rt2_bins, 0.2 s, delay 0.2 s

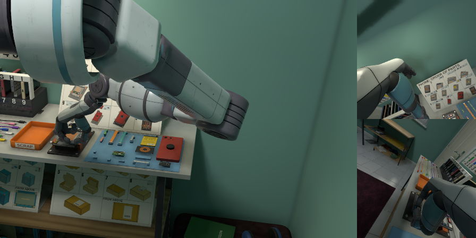R 547 -29 37, 0 0 -100, 18 98 0, 4, tips 24 40 134, 27 74 136, 9 55 84. L 726 -4 509, 0 0 -100, -100 0 0, 119, tips 22 14 152, 30 -130 154, 6 -130 154. Camera -634 -375 707, 91 -1 -42, 2 -100 7

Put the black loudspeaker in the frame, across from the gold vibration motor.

0 128 128 127 128 128 130 255 128 128 128 128 128 128 128 128 128 128 128 128 128 128 128 0 128 128 128 128 128 128 128 128 128
